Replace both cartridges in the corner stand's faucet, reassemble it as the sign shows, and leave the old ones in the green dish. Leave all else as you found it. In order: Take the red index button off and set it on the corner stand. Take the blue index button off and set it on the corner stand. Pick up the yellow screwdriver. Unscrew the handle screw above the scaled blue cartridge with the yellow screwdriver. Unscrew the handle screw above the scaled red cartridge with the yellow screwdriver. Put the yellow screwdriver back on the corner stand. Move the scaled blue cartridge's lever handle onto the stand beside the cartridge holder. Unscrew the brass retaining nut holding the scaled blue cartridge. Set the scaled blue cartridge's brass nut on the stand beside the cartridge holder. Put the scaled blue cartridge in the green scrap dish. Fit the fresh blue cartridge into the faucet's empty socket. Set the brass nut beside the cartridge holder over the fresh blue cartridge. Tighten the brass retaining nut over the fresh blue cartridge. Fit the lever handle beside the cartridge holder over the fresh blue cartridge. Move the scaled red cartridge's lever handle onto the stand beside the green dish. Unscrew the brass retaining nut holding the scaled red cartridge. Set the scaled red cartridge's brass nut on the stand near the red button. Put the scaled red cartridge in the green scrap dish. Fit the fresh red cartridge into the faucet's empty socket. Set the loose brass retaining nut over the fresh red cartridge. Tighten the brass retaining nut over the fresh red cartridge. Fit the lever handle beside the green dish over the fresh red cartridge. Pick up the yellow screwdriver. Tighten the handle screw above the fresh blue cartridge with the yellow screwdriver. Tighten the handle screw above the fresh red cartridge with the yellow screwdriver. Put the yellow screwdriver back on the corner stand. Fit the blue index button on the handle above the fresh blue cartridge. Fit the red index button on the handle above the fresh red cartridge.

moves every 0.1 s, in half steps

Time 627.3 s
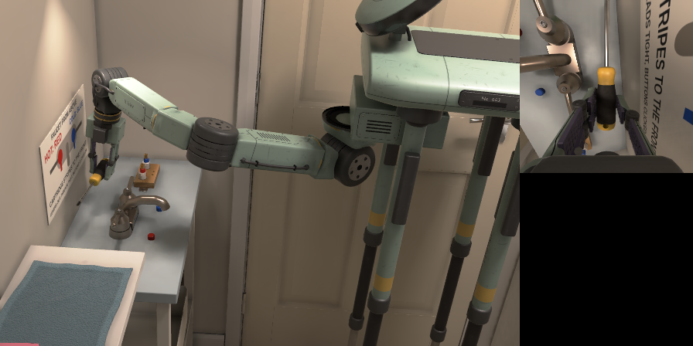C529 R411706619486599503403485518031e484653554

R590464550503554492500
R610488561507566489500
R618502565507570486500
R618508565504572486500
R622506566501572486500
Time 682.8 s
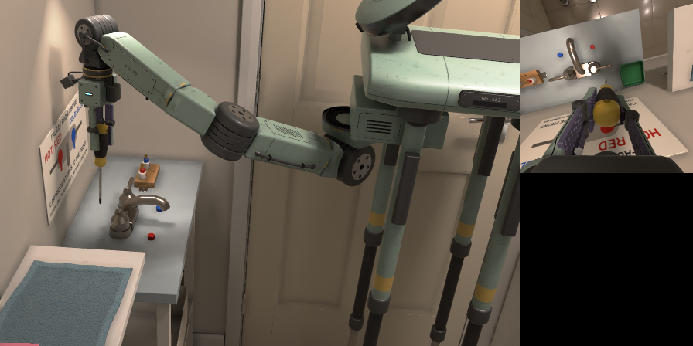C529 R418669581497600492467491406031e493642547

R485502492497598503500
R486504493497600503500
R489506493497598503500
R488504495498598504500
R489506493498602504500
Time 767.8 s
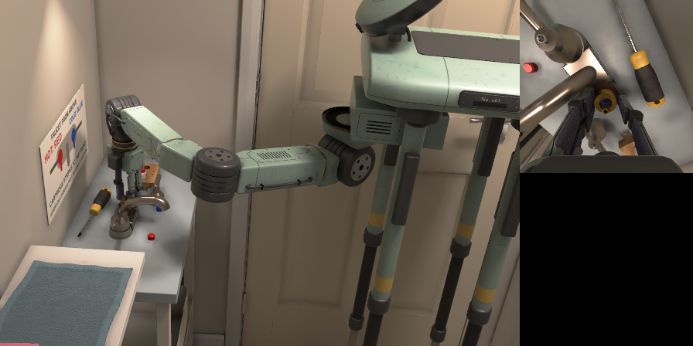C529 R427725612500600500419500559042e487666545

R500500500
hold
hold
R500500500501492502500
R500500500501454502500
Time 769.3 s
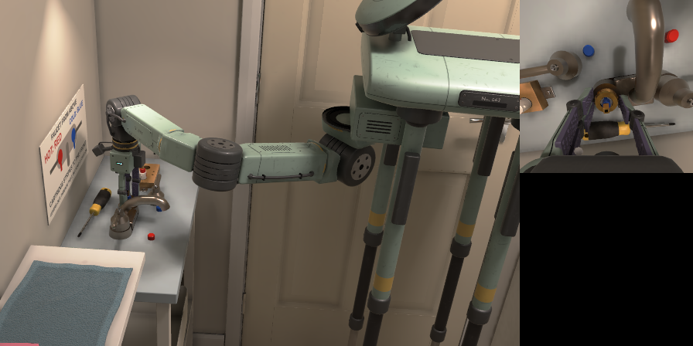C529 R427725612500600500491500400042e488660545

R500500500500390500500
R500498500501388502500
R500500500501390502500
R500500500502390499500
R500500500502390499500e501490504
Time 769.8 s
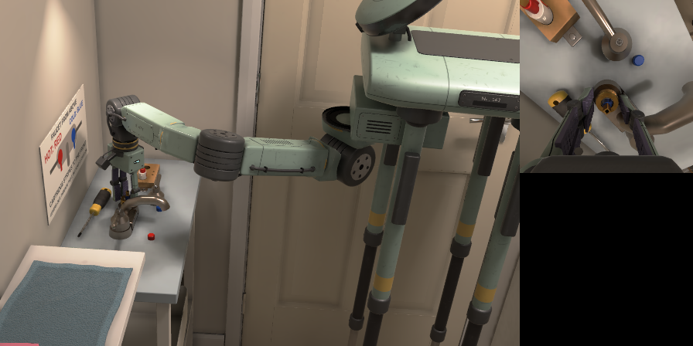C529 R427725612500600500582501443042e488655546

R499500498500392500500
R500500500500394500500
R501498502500414500500
R500500500500440500482
R500500500500468500500
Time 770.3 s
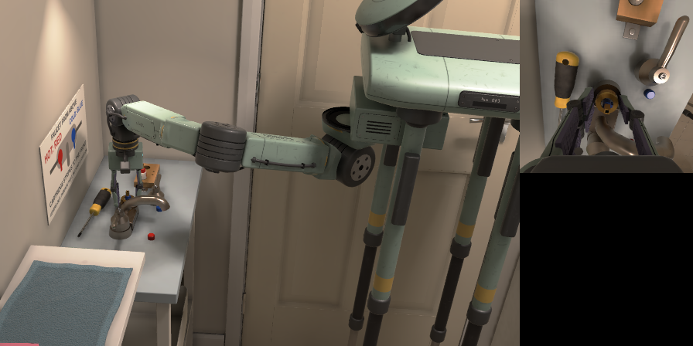C529 R427725612499600500598501518039e489651547

R500500500500490500500
hold
R497500500501500502500
hold
hold
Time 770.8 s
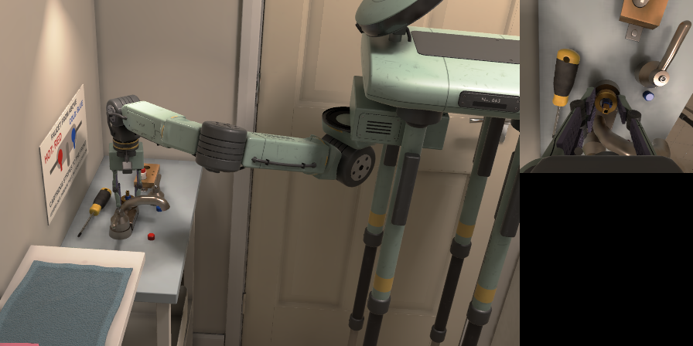C529 R427725612500600500598500520035e489651547

hold
hold
hold
R497500500500542500500
R497500500500584500500
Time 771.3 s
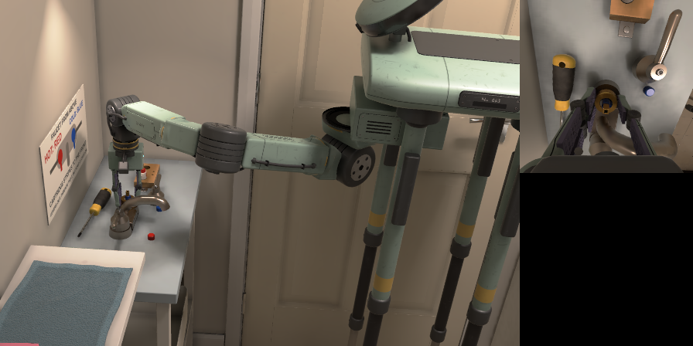C529 R427725612500600500600500499034e489652547

R497500500500598500500
R497500500500598500500
R497500500500600500500
R497500500500600500500
R497500500498600501500
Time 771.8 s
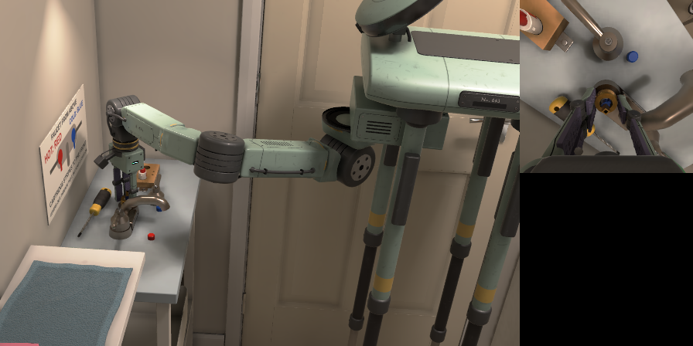C529 R427725612500600500559500419034e488656546

R496500501498600501500
R496500501500598500500
R496500501500602500500
R496500501501602502500
R498500501501600502500
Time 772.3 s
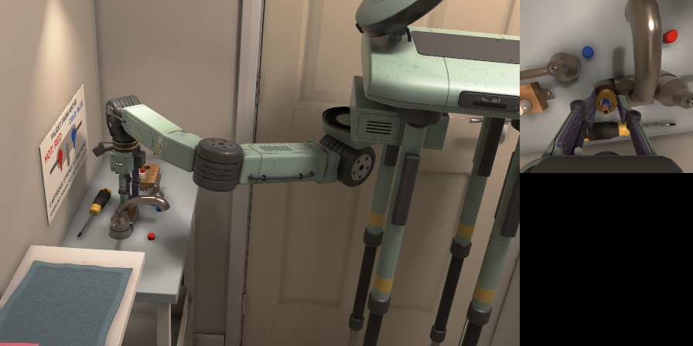C529 R427725612500600500472500404034e488660545

R497500503500600503500
R497500503501600502500
R498500501500590500500
R498500501498580501500
R498500501501576502500
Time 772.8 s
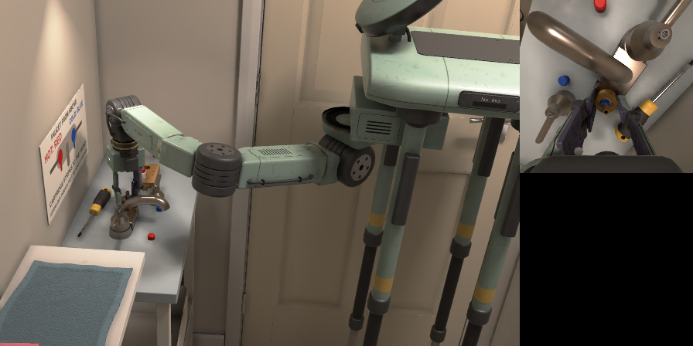C529 R427725612500600500410500457034e487663545

R498500501501576502500
R498500501498574501500
R498500501498570501500
R498500501501546502500
hold
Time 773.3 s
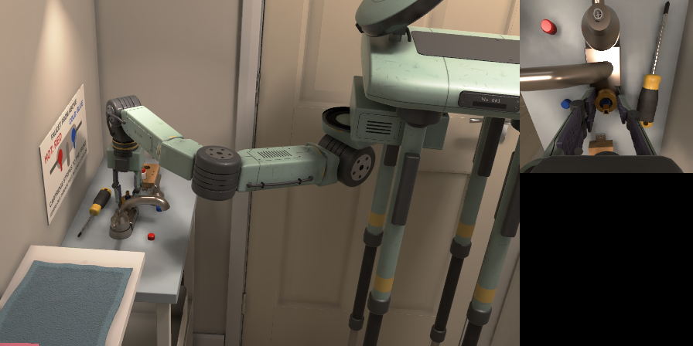C529 R427725612500600500400500509035e487665544

hold
hold
R498500501500524500500
R498500501498544501500
R499500498498552501500
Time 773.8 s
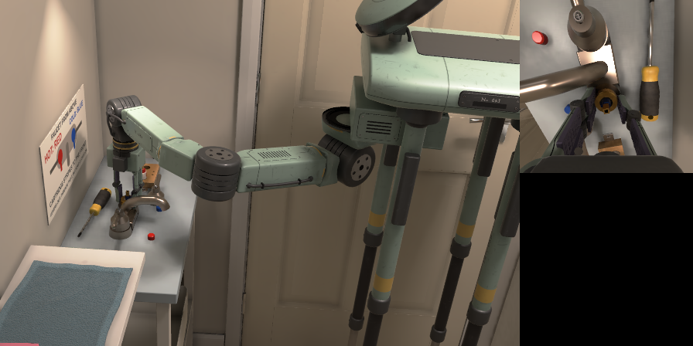C529 R427725613500600500404500529035e487666544

R499500498500550500500
R497500500500532500500
R497500500
hold
hold
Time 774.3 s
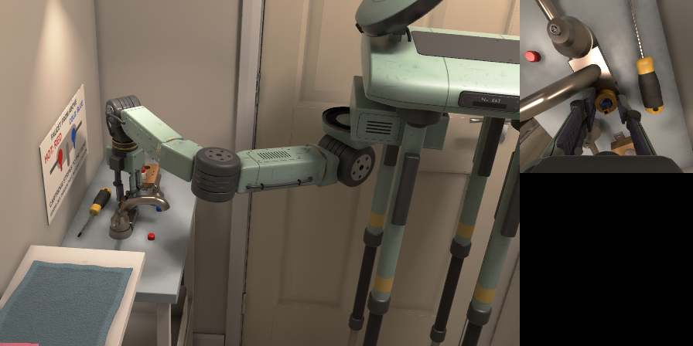C529 R427725612500600500411500546034e487666544

R498500501501502502510
hold
hold
hold
hold
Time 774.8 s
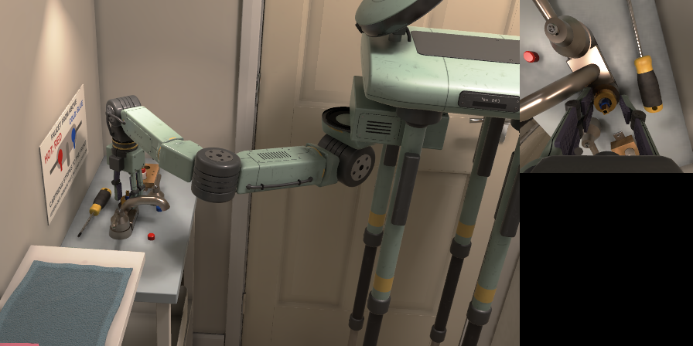C529 R427725612499600501411499546045e487666544

hold
R502462499
R503426500500500500513
R511412509500494500500e502462509
R524424522499482498500
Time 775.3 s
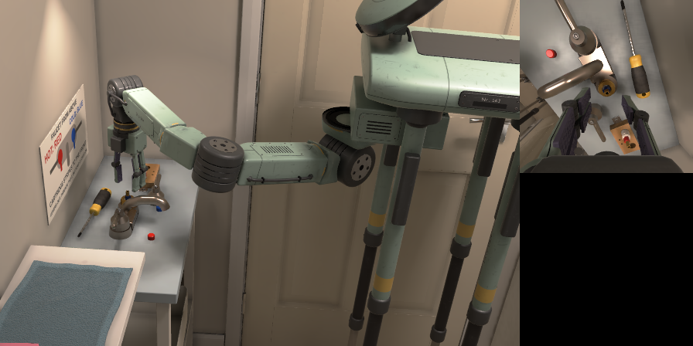C529 R429710614499600501410499543055e488660545

R550456544499458498500
R570488561500440500500
R565516558500446500500
R544534539500462500500
R523540520502480499500
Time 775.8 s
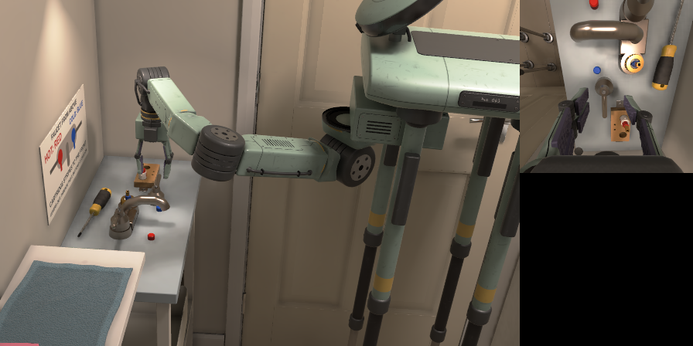C529 R443711626499600500400499503058e488655547

R508534506502494499500
R503526500
R500516500
hold
hold
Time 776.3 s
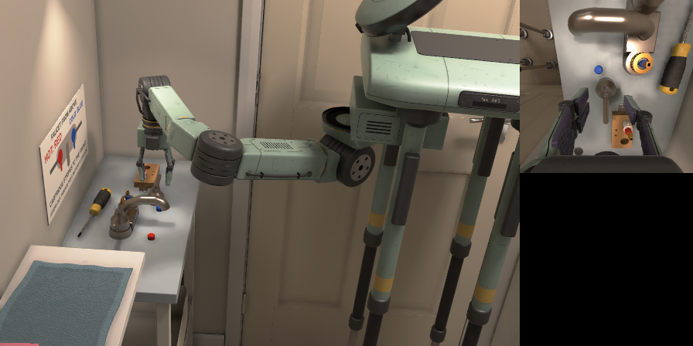C529 R443716627499600500400499501058e487658547

hold
R499536498
R500568497
R502566499
R500544500
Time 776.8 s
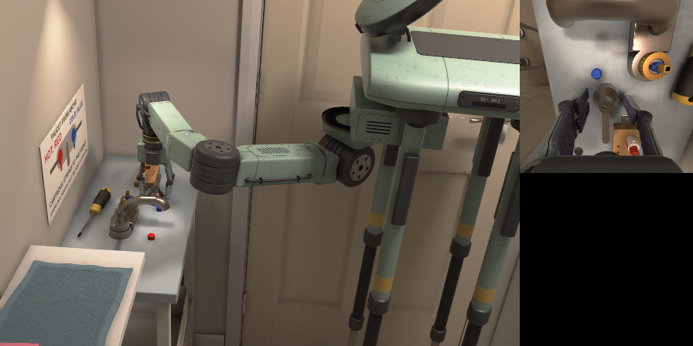C529 R444728626500600500400500502058e486663546

R500528500
R500516500
R500506500
R500502500
R500500500500500500475
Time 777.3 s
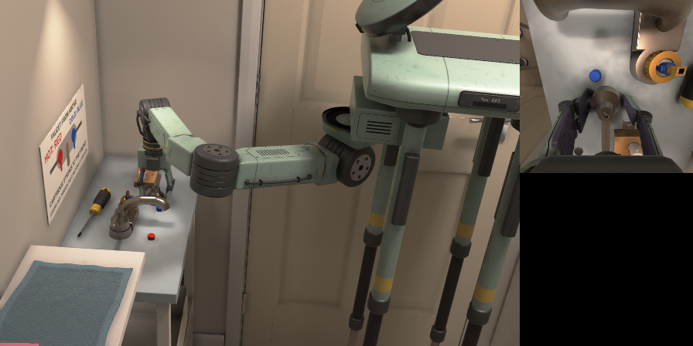C529 R443731626499600500400499502058e486665546

hold
hold
hold
hold
hold
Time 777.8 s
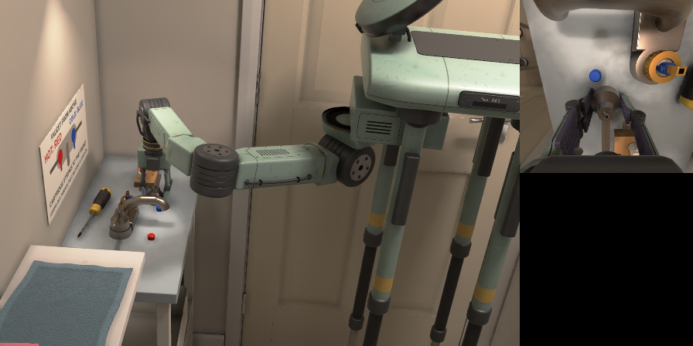C529 R443731626499600500400499501044e486665546

hold
hold
hold
hold
R500460500
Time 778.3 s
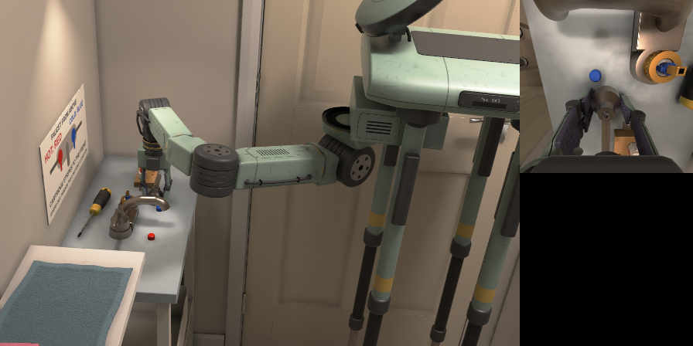C529 R444730626500600500400500502044e486665546

R499422498
R495408494
R481420484
R449452459
R424486436
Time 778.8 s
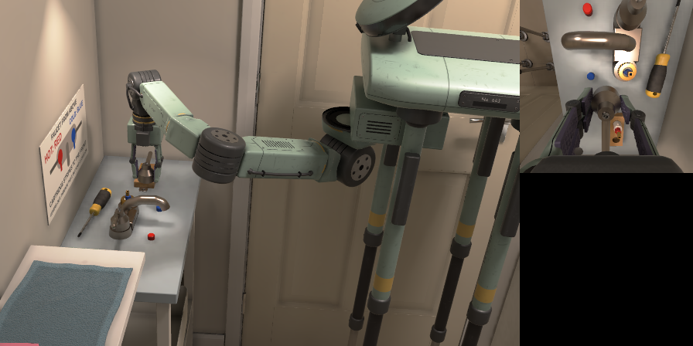C529 R436711620500600500400500502044e488656546

R430516439
R453532461
R476536481498500501500
R493534495
R500526500
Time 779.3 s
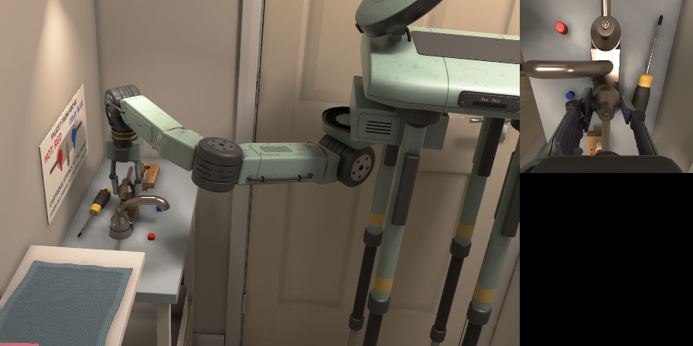C529 R427719612500600500400500501044e488661545

R502516499
hold
R500502500
hold
hold
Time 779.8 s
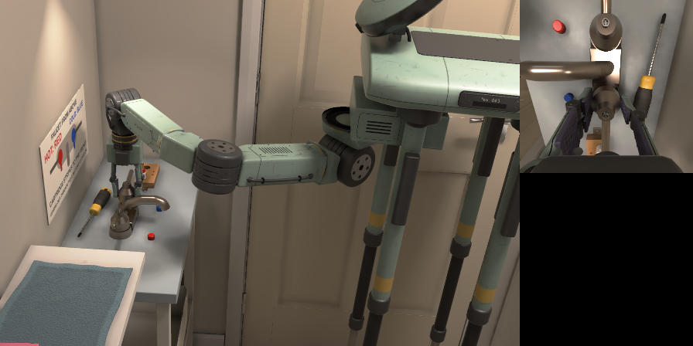C529 R427721612500600500400500501044e488662545

R501504502
R501510502
R500512500
R500510500
R500508500
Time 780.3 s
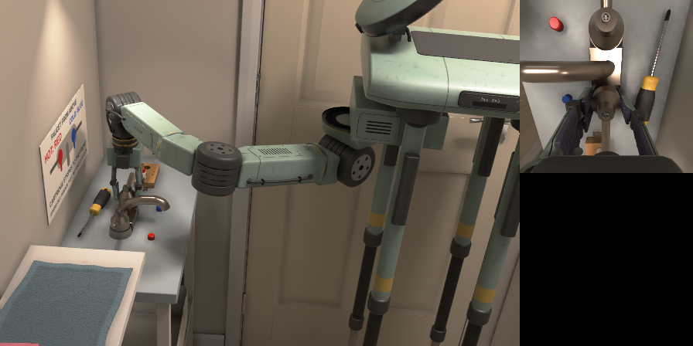C529 R427723612500600500400500501044e487663545

R500506500
R500504500
hold
hold
R499500498
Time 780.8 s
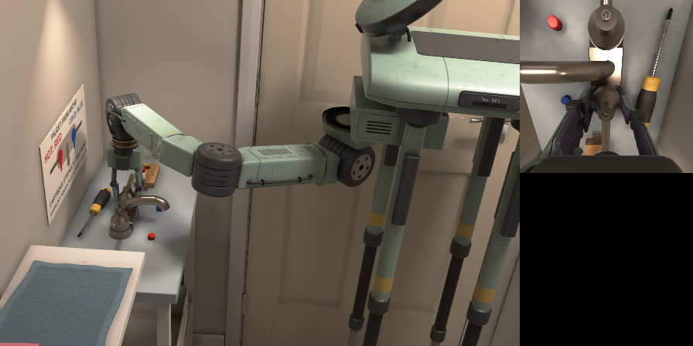C529 R427724612500600500400500501044e487663545

hold
R499500498
R499502498
R499504498
R499506498
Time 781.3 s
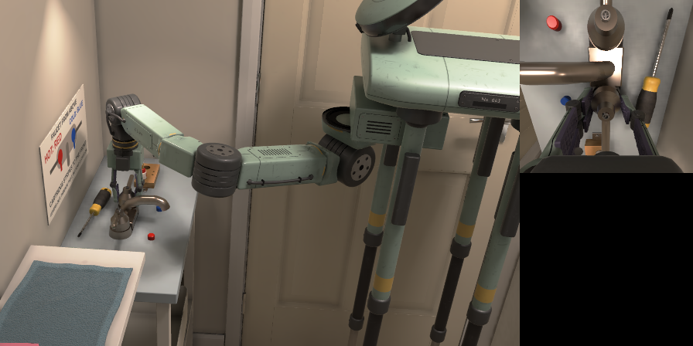C529 R427725612500600500400500502044e487664545

R500508500
R501510502
hold
hold
R500504500500500500514
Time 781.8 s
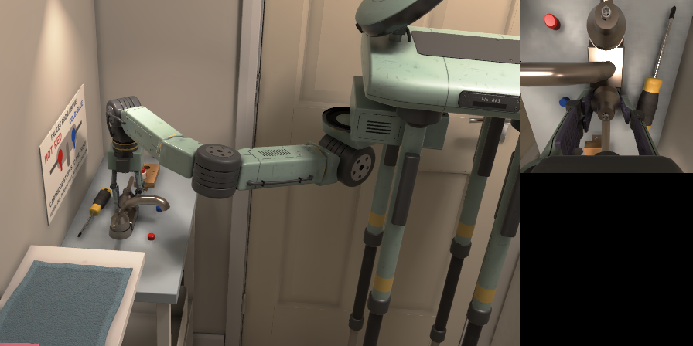C529 R427726612500600500400500501044e487664545

hold
hold
hold
hold
hold
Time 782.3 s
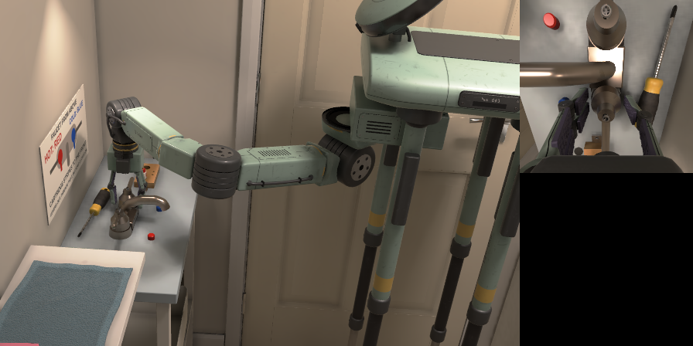C529 R427726612500600500400500501058e487664545

R500456500
R500414497
R500404476
R498426449
R497458410
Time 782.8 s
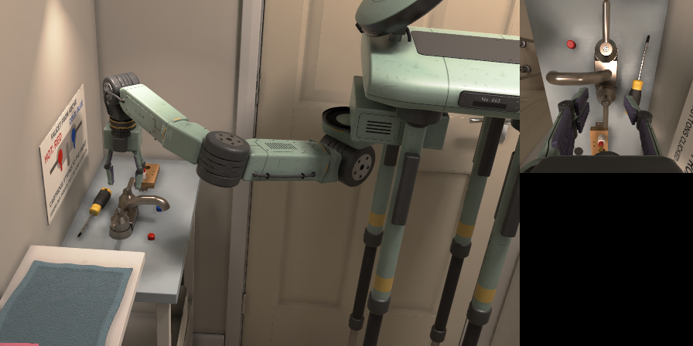C529 R427707605499600500400499502058e491656543

R498492384
R500536405
R500568442
R499576477
R500570494
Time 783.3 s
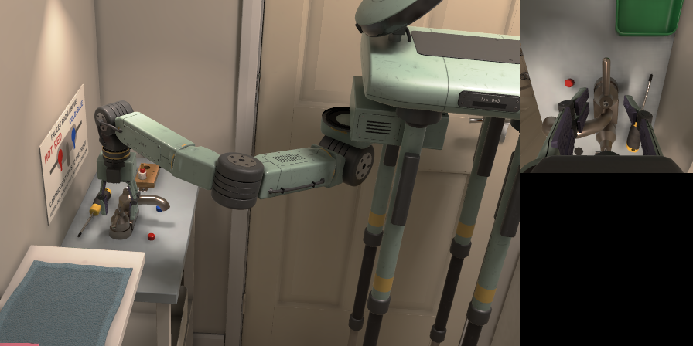C529 R427720587500600500400500501058e499662531

R500550500
R501530502
R501512502
R500504500500500500480
hold
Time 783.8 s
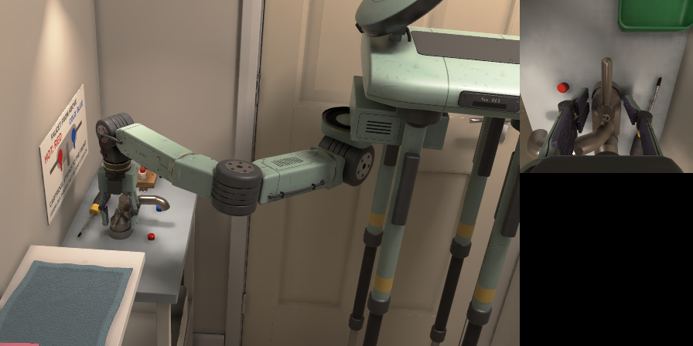C529 R427726587500600500400500501056e498665531

hold
hold
hold
hold
hold
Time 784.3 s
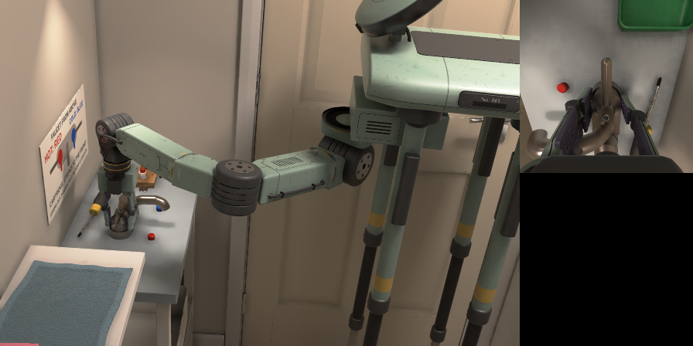C529 R427726587500600500400500501044e498665531

hold
hold
hold
R500494500
R500492500
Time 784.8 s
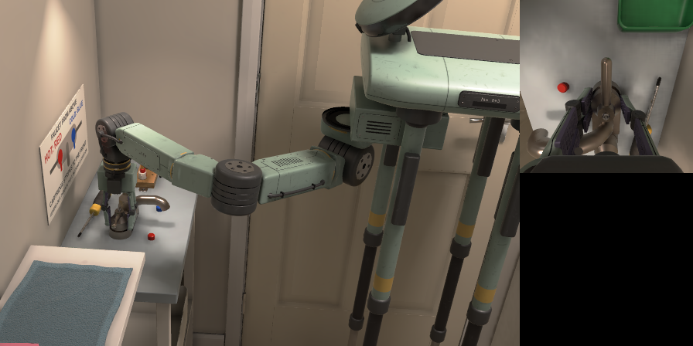C529 R427725587500600500400500501044e498665531

R500492500
R500492500
R500484500
R500472500
R502446499e500484503
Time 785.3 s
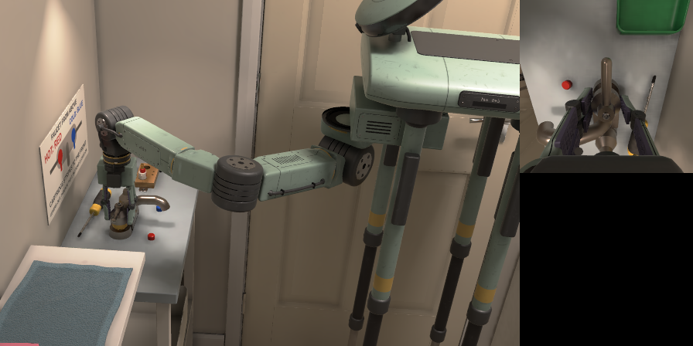C529 R427720587500600500400500501044e498663531

R505428488e507474499
R524450445
R539490407
R535534412
R522566449
